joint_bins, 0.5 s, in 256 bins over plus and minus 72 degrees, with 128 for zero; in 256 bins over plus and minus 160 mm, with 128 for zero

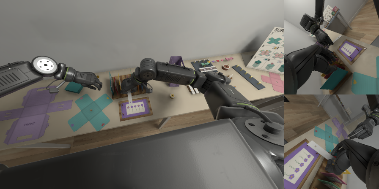R joints 55 36 -69 120 66 -65 -16, 404 5 961, 15 -1 -99, 1 100 0, 8, tips 14 25 90, 15 53 92, 5 38 53, -8 36 47, -18 35 43. L joints 93 64 -104 111 126 -50 -72, 441 167 1003, 10 -15 -98, 16 98 -13, 11, tips 12 -27 105, 20 -51 106, 5 -51 105, -8 -34 55, -18 -33 50. Torso joints 768. Base. Head -12 60. Camera 119 -10 1421, 49 -10 -87, -20 -98 0

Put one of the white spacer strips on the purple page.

128 128 128 128 128 128 128 0 128 128 128 128 128 128 128 128 128 128 128 128 128 128 128 128 128 128 128 128 128 128 35 128 128 128 128 128 128 128 128 128 128 128 128 128 128 128 128 127 192 128 128 128
